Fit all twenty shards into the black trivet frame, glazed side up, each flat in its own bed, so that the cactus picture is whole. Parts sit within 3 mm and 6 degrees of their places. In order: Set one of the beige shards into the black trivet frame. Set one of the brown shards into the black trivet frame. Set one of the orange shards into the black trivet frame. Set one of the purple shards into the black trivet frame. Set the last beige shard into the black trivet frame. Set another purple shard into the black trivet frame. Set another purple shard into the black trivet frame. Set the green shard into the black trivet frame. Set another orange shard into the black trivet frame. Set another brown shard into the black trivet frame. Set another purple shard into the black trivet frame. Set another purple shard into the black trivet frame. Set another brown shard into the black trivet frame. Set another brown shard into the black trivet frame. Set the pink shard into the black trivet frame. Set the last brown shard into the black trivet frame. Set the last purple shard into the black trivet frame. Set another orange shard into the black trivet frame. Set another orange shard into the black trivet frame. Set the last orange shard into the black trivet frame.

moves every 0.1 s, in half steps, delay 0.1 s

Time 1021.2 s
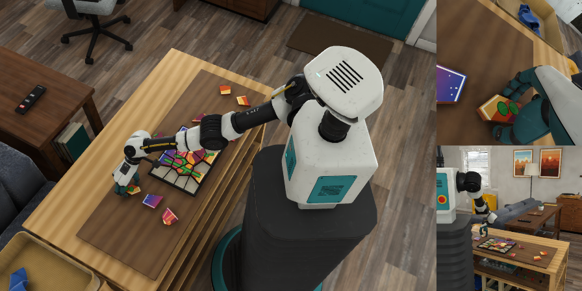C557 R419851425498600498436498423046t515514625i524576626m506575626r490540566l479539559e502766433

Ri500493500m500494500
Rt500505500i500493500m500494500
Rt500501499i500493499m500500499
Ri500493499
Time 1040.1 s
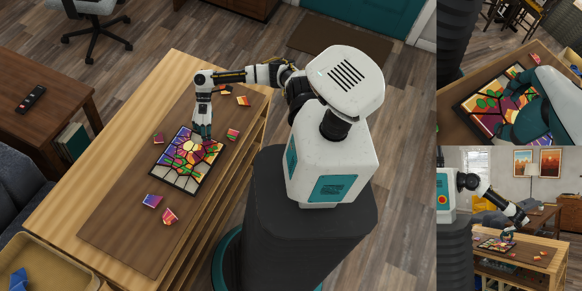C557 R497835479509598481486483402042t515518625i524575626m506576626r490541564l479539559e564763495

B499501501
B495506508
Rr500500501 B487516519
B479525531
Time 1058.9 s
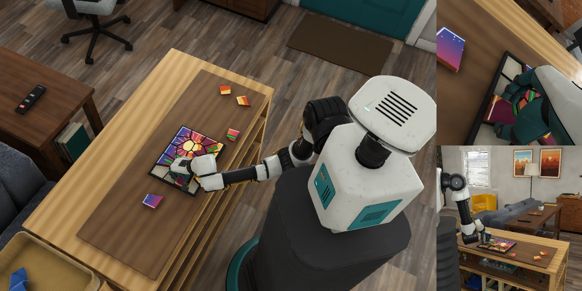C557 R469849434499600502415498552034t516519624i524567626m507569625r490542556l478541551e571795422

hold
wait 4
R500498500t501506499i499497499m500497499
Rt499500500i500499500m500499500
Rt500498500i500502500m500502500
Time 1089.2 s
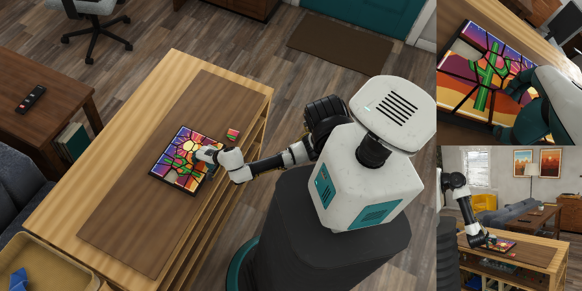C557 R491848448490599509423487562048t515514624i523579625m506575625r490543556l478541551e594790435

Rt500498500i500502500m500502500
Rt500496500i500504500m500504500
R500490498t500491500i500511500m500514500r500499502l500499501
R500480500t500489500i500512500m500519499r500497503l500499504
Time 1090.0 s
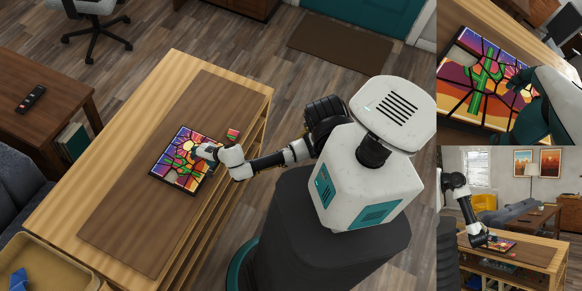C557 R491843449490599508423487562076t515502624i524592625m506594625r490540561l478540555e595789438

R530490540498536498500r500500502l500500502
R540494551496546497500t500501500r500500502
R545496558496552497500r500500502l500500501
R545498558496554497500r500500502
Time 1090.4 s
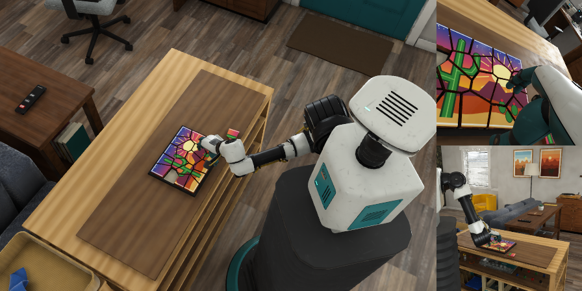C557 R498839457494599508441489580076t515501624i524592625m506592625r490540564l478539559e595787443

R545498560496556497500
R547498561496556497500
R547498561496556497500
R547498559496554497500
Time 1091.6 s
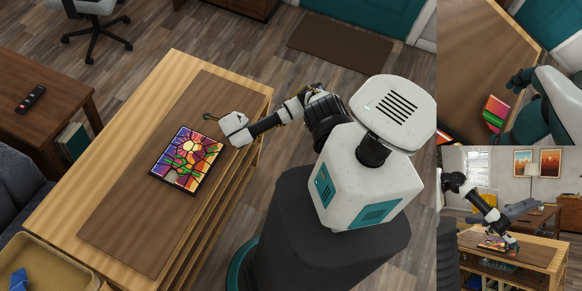C557 R523844489500600502536498593075t515502624i524592625m506592625r490540566l479539560e590769469

hold
hold
R498508498t500505500i500495500m500495500
R498520498
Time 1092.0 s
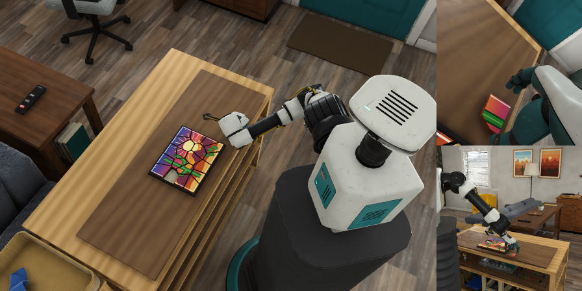C557 R523844489501600502536498593075t515502624i524592625m506592625r490540566l479539560e590769469

R496524497t500505500m500495500
R496524497t500505500i500495500m500495500
R498518498t500505500m500495500
R498510498500500500500t500505500i500495500m500495500
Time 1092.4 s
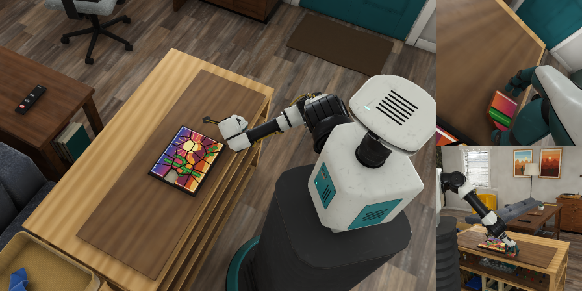C557 R523849489501600502536498593064t515507624i524587625m506586625r490540566l479539560e590774464

Rt500505500i500495500m500495500
Rt500504500i500495500m500495500
Rt500504500i500495500m500495500
Rt500499500i500499500m500501500
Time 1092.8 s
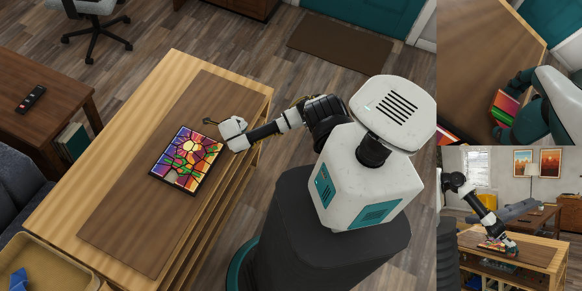C557 R523851489501600502536498593052t515512624i524580626m506579625r490540566l479539560e589775463

Rt500504500i500499500m500499500
Rt500509499i500497499m500497499r500501498l500500498
Rt501513499i500495500m500494499r500500497l501500497
R500498498r500500497
R500496498t501512499i499493500m500493499r500500497l501501497
R500490498i499493499r500500497
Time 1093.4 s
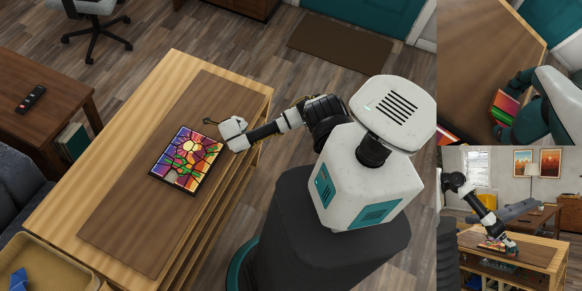C557 R523851489501600502536498593050t515514624i524579626m506579625r490540563l479539557e589775463

R498478498r500500497l500500498
R496458497500498500500r500500497l500500498
R494444497500496500500
R489446490498486500500r500501497l500501498
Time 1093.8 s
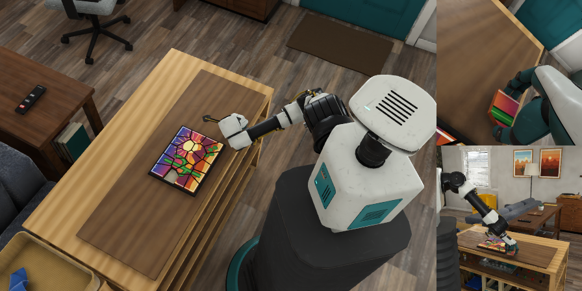C557 R523847489500600502536498593050t515514624i524578625m506579625r490540560l479540554e590772466

R481458483498474500500
R468476474498458500500
R459490469498448500500r500501499l500501499
R455496464498442502500
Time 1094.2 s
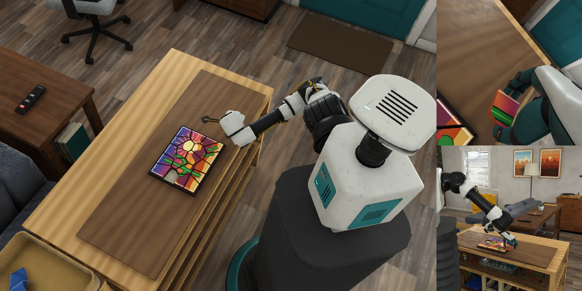C557 R518838485500600501512499599050t515514624i524578625m506579625r490541557l478541552e590765473

R456498462498440502500
R456498462496440499500r499501499l500500499
R453498464496438499500
R451498463498438500500
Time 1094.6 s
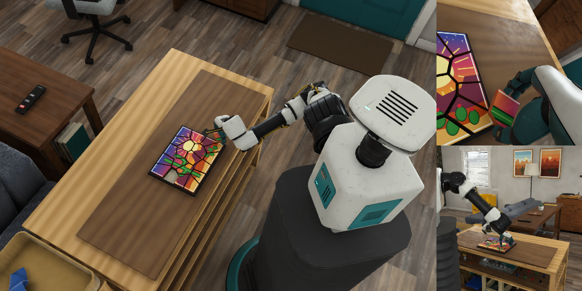C557 R510838479501600499474502597050t515514624i524578625m506579625r490542556l478542551e593767470

R453498464498440500500
R453498464496440499500
R453496464496440499500
R453496464496440499500
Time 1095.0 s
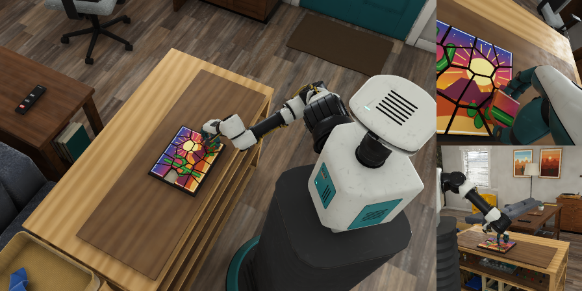C557 R499838470503600497430504571050t515514624i524578625m506579625r490542556l478542551e592767470

R454496462498438500500
R454498462498438498500
R453498464498440498500
R453496464498440498500
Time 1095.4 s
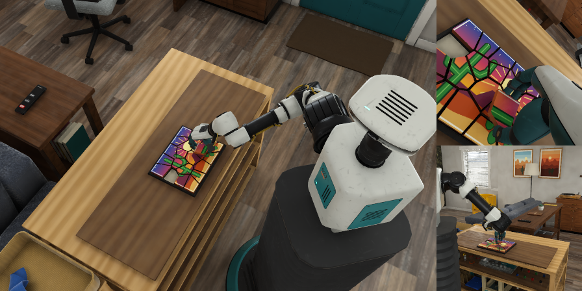C557 R490838464506600497408506538050t515514624i524578625m506579625r490542556l478542551e587768470

R454496462498440498500
R454496462498438498500
R454496462500438498500
R453496464500440498500
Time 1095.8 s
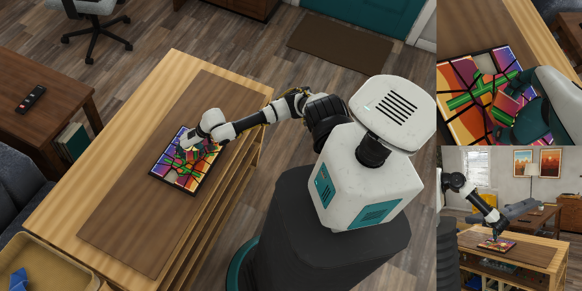C557 R481838456509600499401509494050t515514624i524578625m506579625r490542556l478542551e579771468

R453498464501440496500
R454496462503438496500
R456496462502438498500
R456496462500438498500
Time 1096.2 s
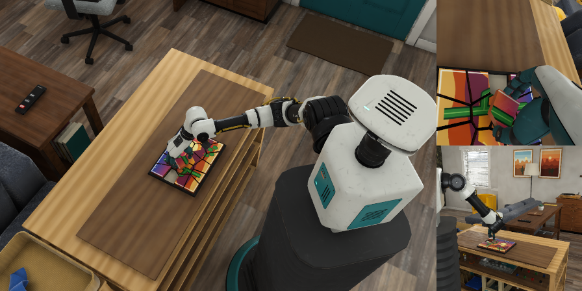C557 R469839448510599505416511447050t515514624i524578625m506579625r490542556l478542551e565777461

R457500464502440498500
R463508467502448498500
R470516473502458498500
R483516481502472500500
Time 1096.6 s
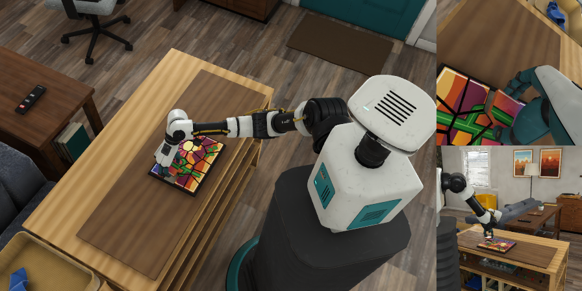C557 R461840441509599510444513418050t515514624i524578625m506579625r490542556l478542551e547779449

R493512491500486500500
R501504496
hold
hold
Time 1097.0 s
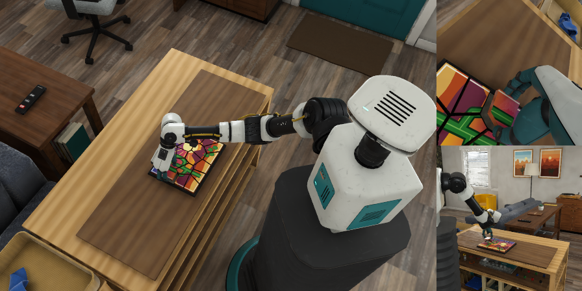C557 R459843439509599510453513413050t515514624i524578625m506579625r490542556l478542551e541779444

hold
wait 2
R502496500
hold
hold
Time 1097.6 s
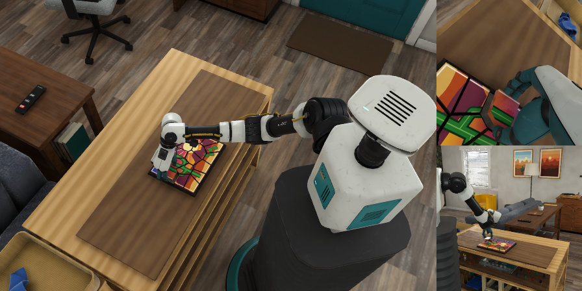C557 R459843439508599510452513413050t515514624i524578625m506579625r490542556l478542551e541779444

hold
R502498498502500502500
R503502496
R503508494502500502500
R503512496
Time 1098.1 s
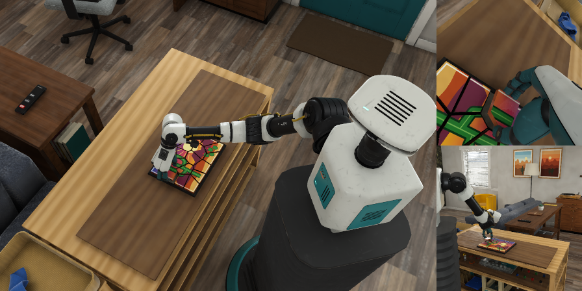C557 R459844439507599511452513413050t515514624i524578625m506579625r490542556l478542551e541780444

R503514496
R502512498
R502508498
R502504498
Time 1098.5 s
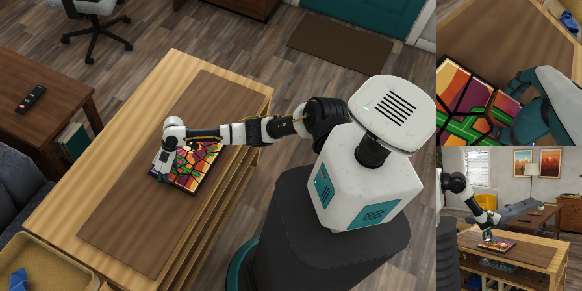C557 R459847439507599511452513413050t515514624i524578625m506579625r490542556l478542551e541780442

hold
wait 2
Rt500506500i500497500m500497500
Rt499500500i500499500m500499500
Rt500498500i500502500m500502500
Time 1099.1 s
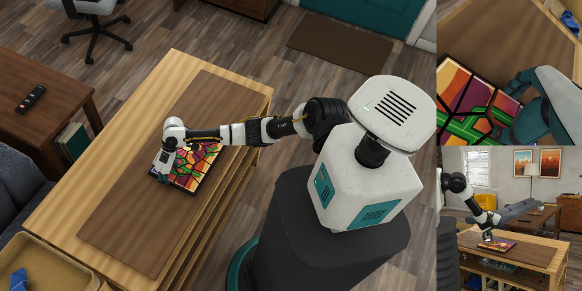C557 R459848439507599511452513413050t515514625i524578625m506579625r490542556l478542551e541780442

Rt500496500i500504500m500504500
R500490498t500491500i500511500m500511500r500499502l500499501
R502480498t500490500i500511500m500511500r501497503l501497503
R502458500t500494500r500499506l501498505
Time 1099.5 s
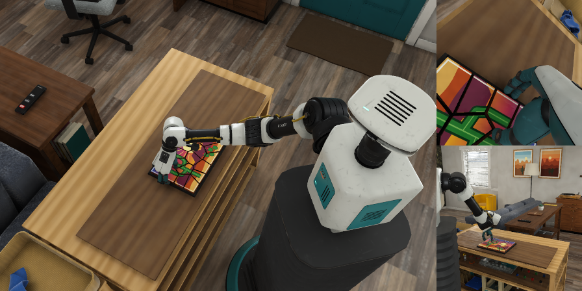C557 R459848439507599511452513413060t515508625i524584626m506584626r490542556l478541551e541780442

R506434503500500502500r500499504
R518412515497500504500r500500503
R532404528495500503500r500500502l500500502
R547414544491500503500r500500502
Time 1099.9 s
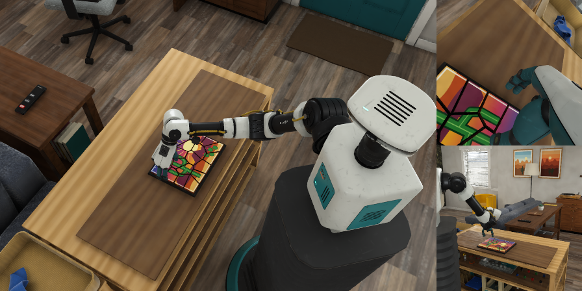C557 R460835441505599511452512413074t515502625i524591626m506592625r490540562l478539556e546778450

R558428554489500504500r500500502l500500502
R561444559489500504500r500500502
R561462557489500504500r500500502l501500502
R551478547489500504500r500500502
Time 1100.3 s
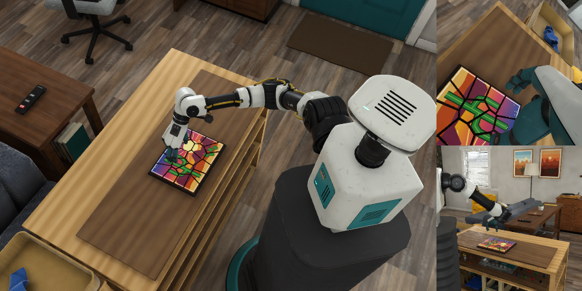C557 R471820451502600505452506413074t515502625i524591626m506592625r490540564l478539558e558760475

R532488530
R514494514
hold
hold
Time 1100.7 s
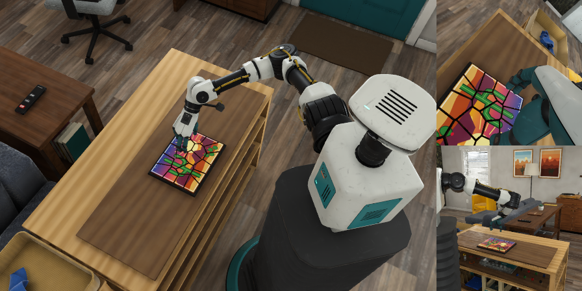C557 R478817458500600501452500412074t515502625i524591626m506592625r490540566l479539559e562739486

hold
hold
hold
R502496498
hold
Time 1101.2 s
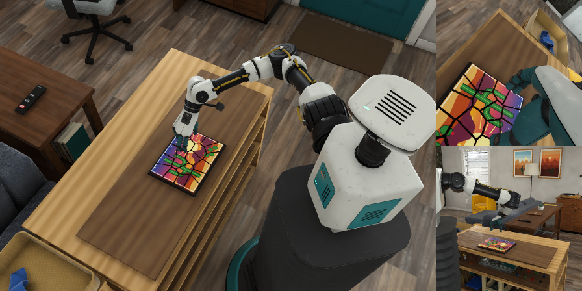C557 R478817458500600500452500412074t515502625i524591626m506592625r490540566l479539559e562739486

hold
hold
hold
hold
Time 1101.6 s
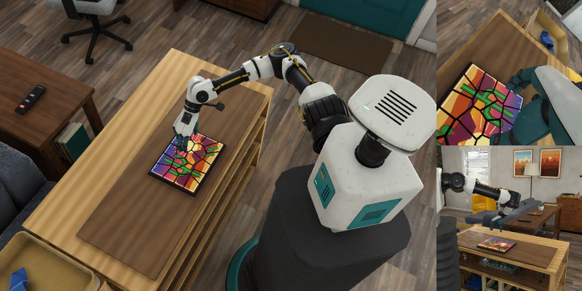C557 R479817459500600500452500412074t515502625i524591626m506592625r490540566l479539559e562739486

hold
hold
hold
hold
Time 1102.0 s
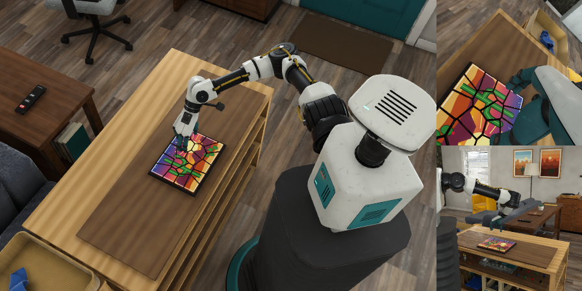C557 R479817459500600500452500412074t515502625i524591626m506592625r490540566l479539559e562739486

hold
hold
hold
hold
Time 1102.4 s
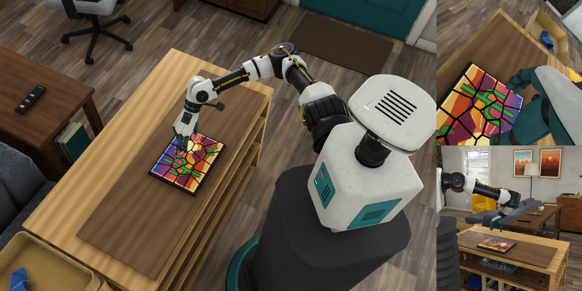C557 R479817459500600500452500412074t515502625i524591626m506592625r490540566l479539559e562739486

done
